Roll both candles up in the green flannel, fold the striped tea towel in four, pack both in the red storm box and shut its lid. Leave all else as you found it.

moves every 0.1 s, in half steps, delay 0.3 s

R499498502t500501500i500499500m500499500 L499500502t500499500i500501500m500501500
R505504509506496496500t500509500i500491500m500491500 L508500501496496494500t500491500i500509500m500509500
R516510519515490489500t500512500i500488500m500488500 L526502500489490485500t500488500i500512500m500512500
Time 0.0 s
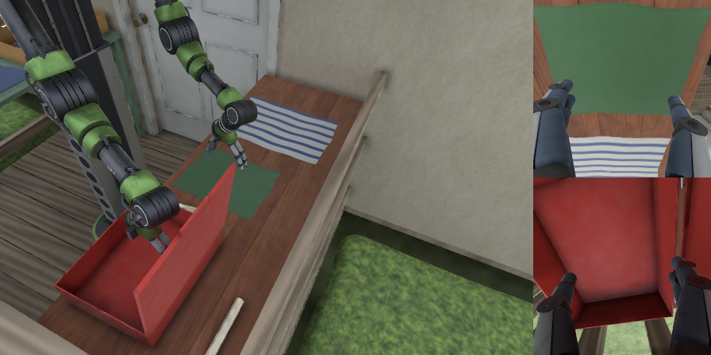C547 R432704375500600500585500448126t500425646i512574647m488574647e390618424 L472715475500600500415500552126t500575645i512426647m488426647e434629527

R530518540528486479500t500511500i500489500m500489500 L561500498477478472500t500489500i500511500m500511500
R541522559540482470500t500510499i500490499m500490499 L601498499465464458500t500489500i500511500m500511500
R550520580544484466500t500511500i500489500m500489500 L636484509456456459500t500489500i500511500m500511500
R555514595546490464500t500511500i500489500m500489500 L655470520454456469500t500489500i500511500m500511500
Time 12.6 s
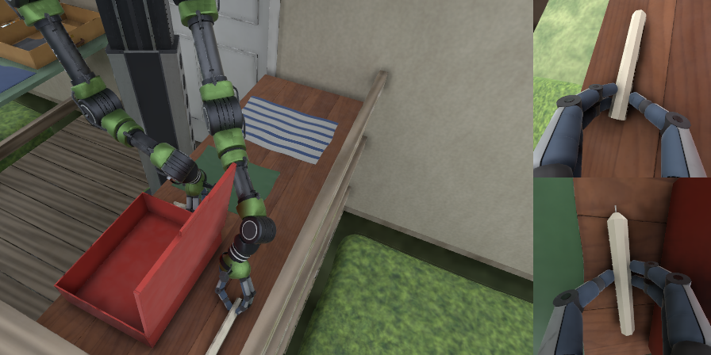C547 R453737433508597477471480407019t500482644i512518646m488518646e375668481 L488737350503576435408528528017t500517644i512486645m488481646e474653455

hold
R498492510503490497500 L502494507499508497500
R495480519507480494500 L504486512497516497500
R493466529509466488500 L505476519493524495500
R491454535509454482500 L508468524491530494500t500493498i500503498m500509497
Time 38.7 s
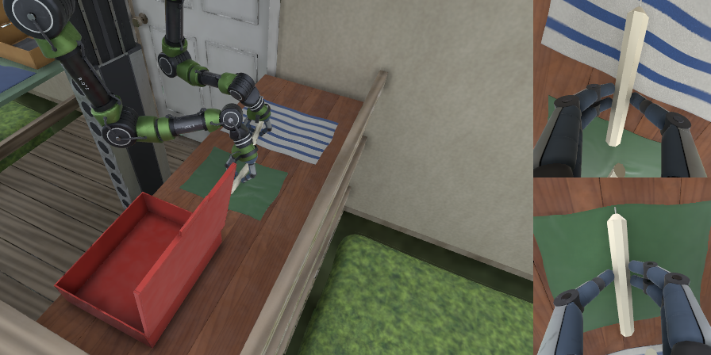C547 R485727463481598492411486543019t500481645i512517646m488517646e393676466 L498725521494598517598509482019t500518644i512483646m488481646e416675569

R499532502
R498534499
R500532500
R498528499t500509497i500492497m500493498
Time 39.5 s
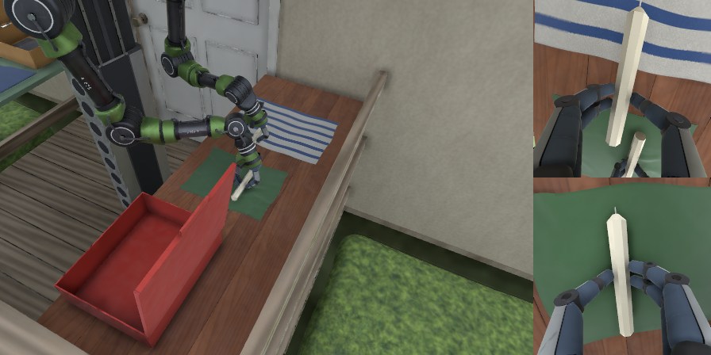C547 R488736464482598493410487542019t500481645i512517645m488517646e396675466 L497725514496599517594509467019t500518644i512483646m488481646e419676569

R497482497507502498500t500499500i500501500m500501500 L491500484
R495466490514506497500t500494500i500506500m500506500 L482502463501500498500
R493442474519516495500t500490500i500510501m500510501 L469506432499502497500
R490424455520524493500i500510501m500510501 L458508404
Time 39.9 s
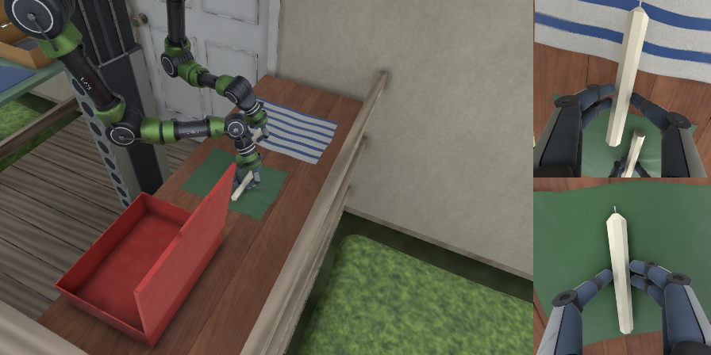C547 R488736464482598494410487542023t500479645i512519646m488519645e396675466 L496725514496599517594509467019t500518644i512483646m488481646e419676569

R483418433512530496500t500495500 L449510385497500497500
R475422415502534501500 L446510380498500495500
R471428400494534500500 L449510390
R469432393491532496500 L453508400498500495500
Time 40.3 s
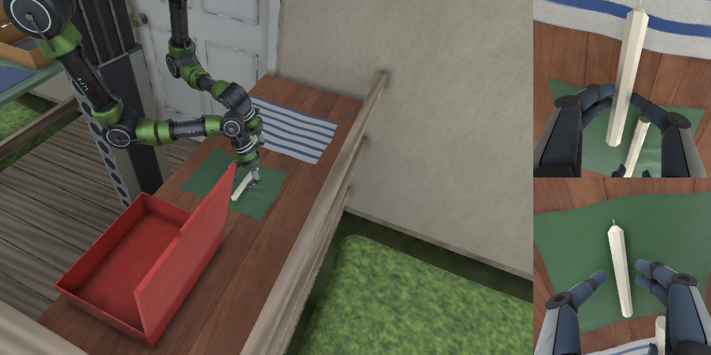C547 R487727460485599504414485549041t500470645i512528646m488527646e394675465 L492726503497599517594508466019t500518644i512483646m488481646e423676569

R472438401491526490500 L455508401
R476446413493520486500 L455508396498498495500
R480454430493514484500 L459508407497500497500
R486462443495510485500 L468506427497500497500
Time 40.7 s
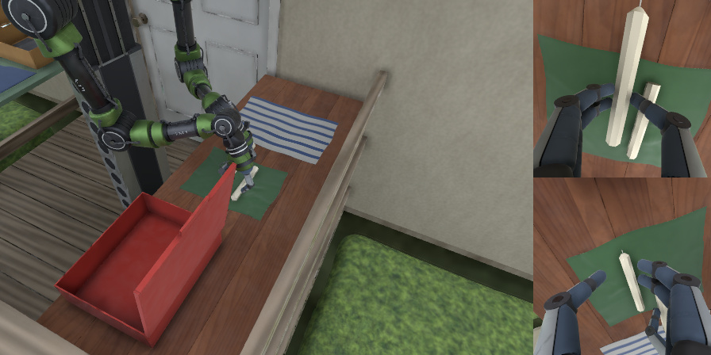C547 R482714442488599504425488565043t500469645i512529647m488529646e392676461 L483728483501599516594505466019t500518644i512483646m488481646e433678560

R491474464496506488500 L479504455
hold
hold
hold
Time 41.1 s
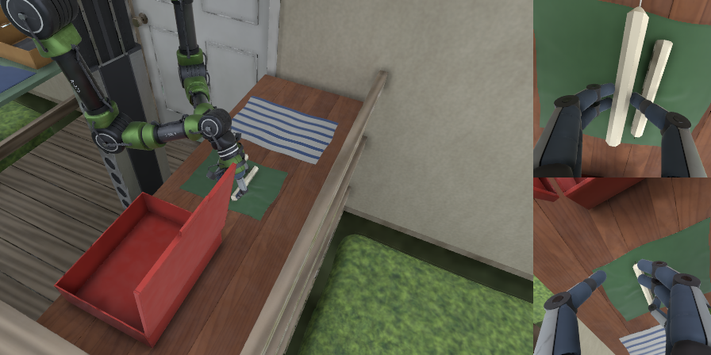C547 R480708432497600502429496570043t500469645i512529647m488529646e389677460 L478729470503599515594503466019t500518644i512483646m488481646e436678551

hold
L497508501498500495500
L497520503495500491500
L497530503495500490500
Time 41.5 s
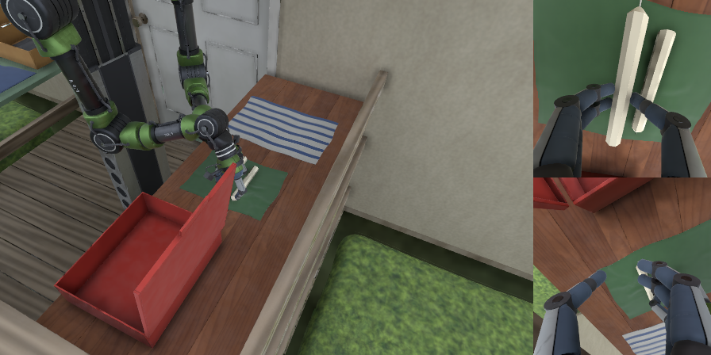C547 R480707431498600502429498571043t500469645i512529647m488529646e388677460 L478729469503599514594502466019t500518644i512483646m488481646e436678550

L497532503495500491500
L497530501496500494500
L497526501498500495500t500492498i500507498m500509498
Lt500497499i500502499m500503499
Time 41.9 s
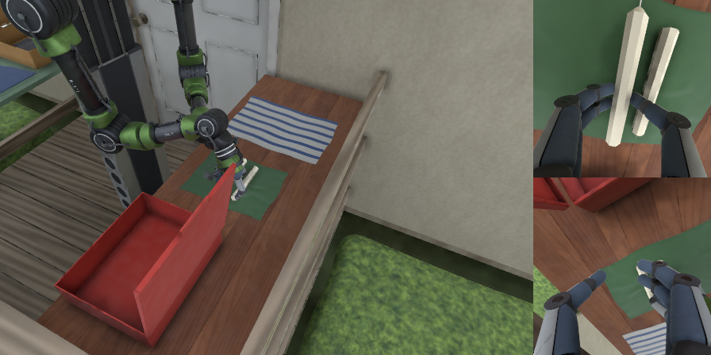C547 R480707431498600502429498571043t500469645i512529647m488529646e388677460 L477733469507599512594497466019t500518644i512483646m488481646e435678552

Lt500501500i500499500m500499500
Lt500502500i500498500m500498500
R500500500 L499498502t500500499i500500499m500500499
R504504501 L498488510504496501500t500500499i500499500m500499500
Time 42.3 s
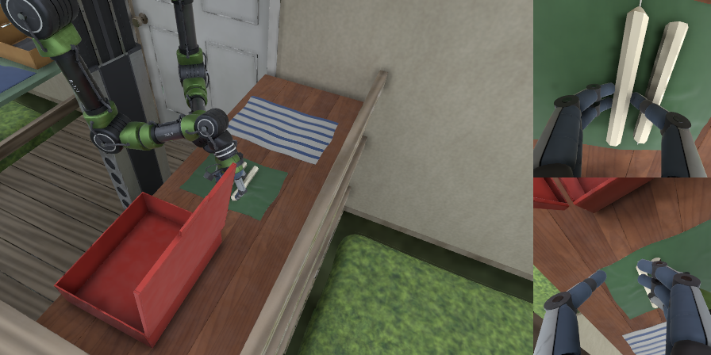C547 R480707431498600502429498571043t500469645i512529647m488529646e388677460 L477736469509599511594495466021t500519644i512482646m488480646e435678553

R510510502500496500500 L499478519508492501500t500506500i500493500m500494500
R521520506500490500500 L505462530515488500500t500511501i500490501m500491500
R531530508499484502500 L516452536516488498500i500491501
R541542512499480502500 L535454535t500506501i500494501m500495500
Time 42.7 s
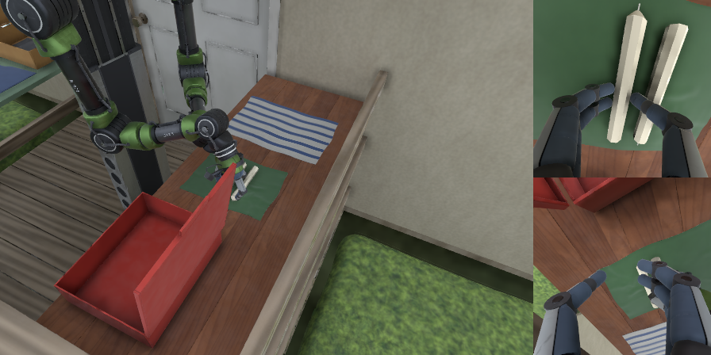C547 R481708431498600502429497570043t500469645i512529647m488529646e388677460 L477735471509599513595496468025t500521644i512480645m488478646e435678553

R546550514499478502500 L557462531503498499500
R551554518500476500500 L582476522492506503500
R552556521501474498500 L604486513485512505500
R550556522501474498500 L617498508480516507500
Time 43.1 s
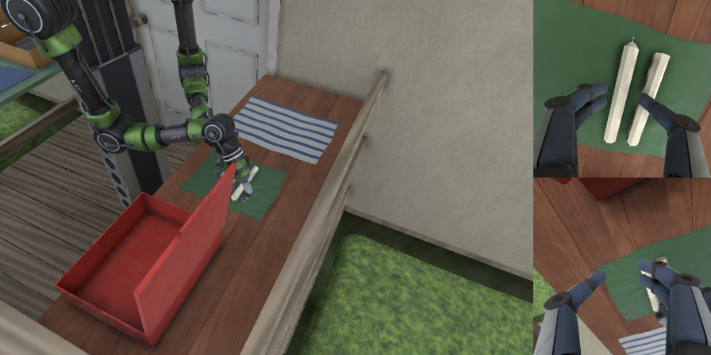C547 R485713432497600501424497564043t500469645i512529647m488529646e391676460 L481729476509598519596497472042t500530645i512471646m488471646e435678552

R548556521501476498500 L623504503477518508500
R541552521499478497500 L622512501479516511500
R536546518499482497500 L618516499482514512500
R526534517501486498500 L596518501487510510500
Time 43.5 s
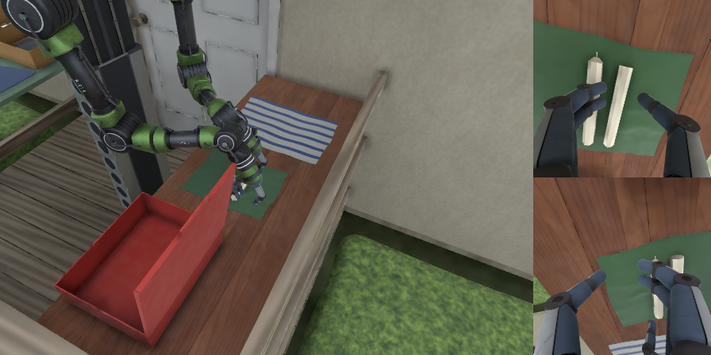C547 R495723436497600501414496551043t500469645i512529647m488529646e397675459 L499727478505599510594499465043t500531645i512471647m488470646e436678552

R519524512501490498500 L573514501491508507500
L542508502
R503506503
R499502502
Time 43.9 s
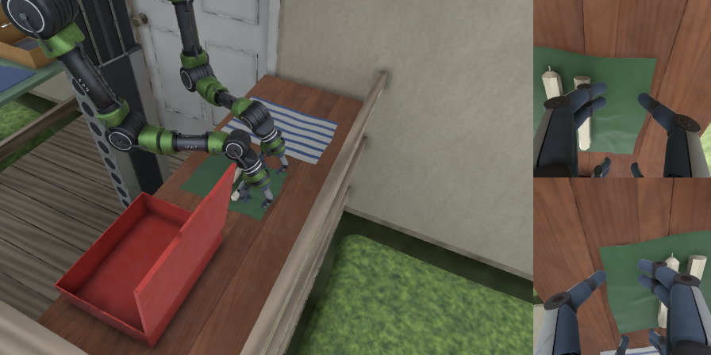C547 R500730438497600501410497544043t500469645i512529647m488529646e400674459 L516730477499600502591502459043t500531645i512471647m488470646e442678547

L499498502500500500500
hold
hold
R496510500 L496510500
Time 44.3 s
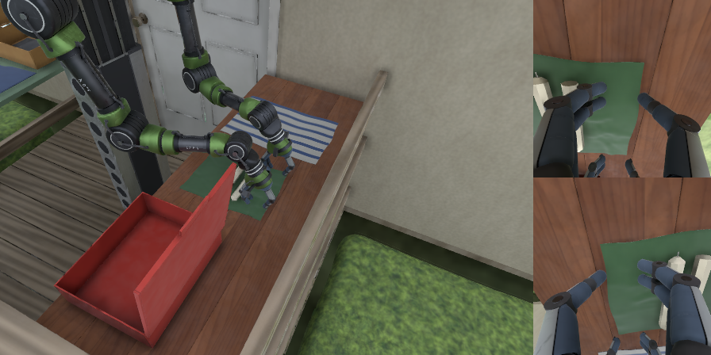C547 R501731439498600501410497543043t500469645i512529647m488529646e401673459 L519730477498600501591502458043t500531645i512471647m488470646e443677546

R495520502500498500500 L495522502
R492532503 L493534502501500503500
R492536503 L493538502
R494534504 L496534500
R495526502 L496528500
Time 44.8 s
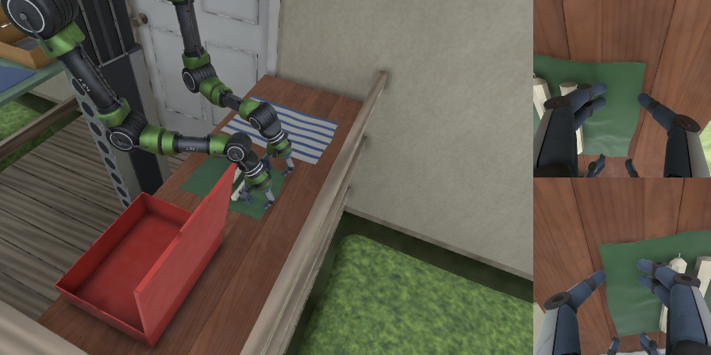C547 R500733439498600501409497542043t500469645i512529647m488529646e400674459 L518733478498600501591503458043t500531645i512471647m488470646e443677546

R497516501 L497518501
hold
Lt500501501
hold
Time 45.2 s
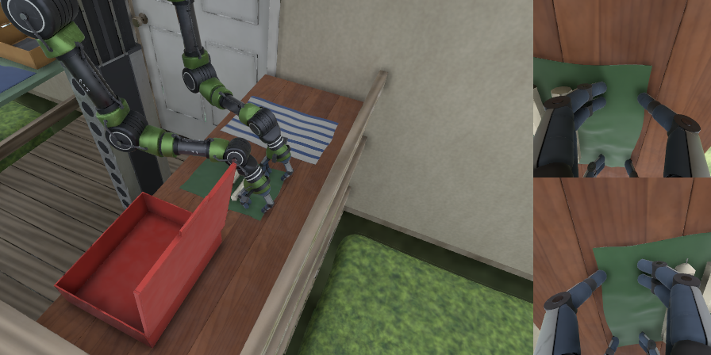C547 R500738439497600501409497542043t500469645i512529647m488529646e400674459 L518738477497600501591503458043t500530645i512471647m488470646e443677546

hold
R497506503t500502500i500498500m500499500 L495506502t500499500i500501499
R494508504t500507499i500494499m500495499 L492508503t500495499i500504499m500503500
R491510505t500512497i500490498m500490498 L490508505t500496500i500505500m500504500
R489508506t500514496i500489497m500489497 L488508504t500492501i500508501m500508501
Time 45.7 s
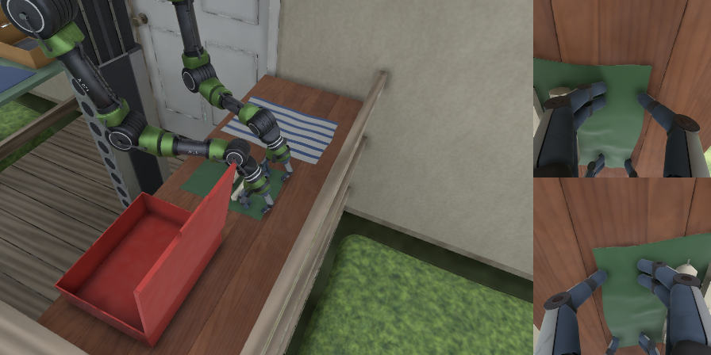C547 R500738439498600501409498542043t500470645i512529647m488529646e400674459 L518738477498600501591502458042t500530645i512471647m488470646e443677546

R489508506t500512497i500490498m500490498 L488508504t500499500i500500501m500501500
R491506507t500508499i500492499m500493499 L488508504t500495499i500503499m500504499
R491504507t500506500i500494500m500494500 L487510506t500496500i500506500m500505500
R491504507t500505500i500494500m500494500 L488508504t500490501i500510500m500509500
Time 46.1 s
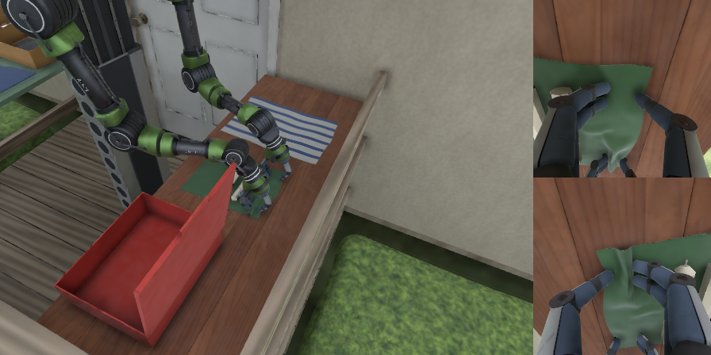C547 R499739440498600501409498542019t500483641i512519644m488519644e399674460 L517738478498600501591502458032t500525645i512477647m488476647e442677547

R491504507t500505499i500495499m500494499 L487508506i500511501m500510501
R493506508t500504499i500495499m500495499 L485510505t500497501i500505500m500504500
R493506506t500504500i500495500m500495500 L485510505t500496500i500506499m500505500
R493504506t500503500 L488510504t500496501i500506500m500505500
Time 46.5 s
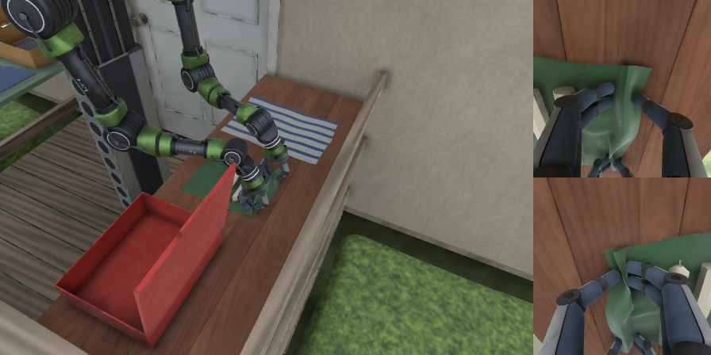C547 R498739441498600501409498542007t500489641i512513644m488513644e398674460 L516738478498600501591502458021t500519645i512482647m488481646e442678547

Rt500503500i500497500m500497500 L490510505
Rt500503499i500497500m500497500 Lt500497501i500505500m500505500
Rt500504499i500497500m500497500 Lt500496500i500506500m500505500
R497502503 L494508504t500496500m500505500
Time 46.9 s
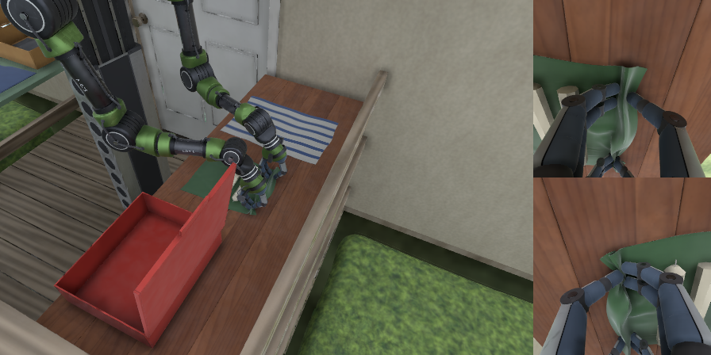C547 R497739441498600501409498542000t500493641i512507643m488508643e397675460 L514738478498600501591502458009t500514645i512489647m488487647e441678548

R497488503i500497500m500497500 L492494503t500496501i500505500m500505500
R493470506t500505498i500496499m500496499 L490474505t500497501i500505500m500505500
R486444509 L481450510t500496501i500505500m500505500
R473428513t500506498i500495499 L471430514t500494499m500506499
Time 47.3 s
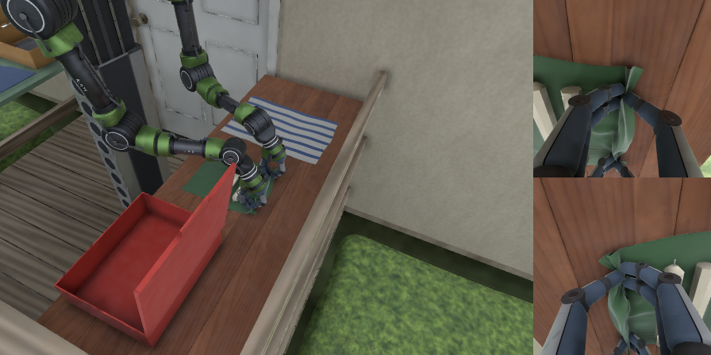C547 R496739442498600501409498542000t500493642i512507644m488507644e397675460 L514738478498600501591503458000t500509645i512495647m488493647e440678548

R458428520 L457430522499500497500t500493499m500505499
R446438524499500497500m500496499 L445440526498500495500t500492496i500508496m500506497
R432454531495500490500t500506498m500495499 L432456531495500490500t500486493i500512494m500511495
R421470536492500482500t500507497i500494497 L421472536492500482500t500482490i500516492m500514493
